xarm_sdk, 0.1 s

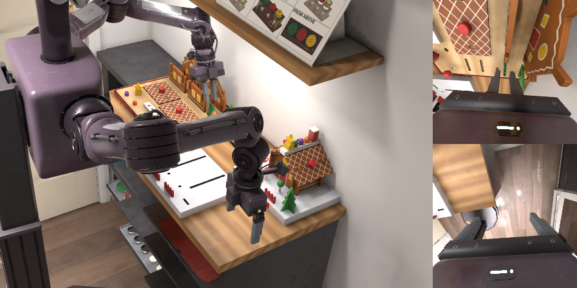R 363 -400 192, 0 0 -100, 0 -100 0, 110. L 618 269 95, 3 -34 -94, 100 9 0, 20. Base. Camera -205 -1249 1169, 40 70 -59, 89 -45 6
right.set_servo_cartesian([363.0, -399.8, 191.6, -179.9, 0.1, 0.0])
right.set_gripper_position(850)
left.set_servo_cartesian([617.7, 269.2, 94.6, 179.8, 19.8, 94.8])
left.set_gripper_position(152)
base.move(0.0, 0.0, 0.0)

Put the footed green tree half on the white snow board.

right.set_servo_cartesian([363.0, -399.7, 191.7, -179.9, 0.1, 0.0])
left.set_servo_cartesian([618.8, 263.6, 77.8, 179.7, 19.8, 94.8])
base.move(0.1, 0.0, 0.0)
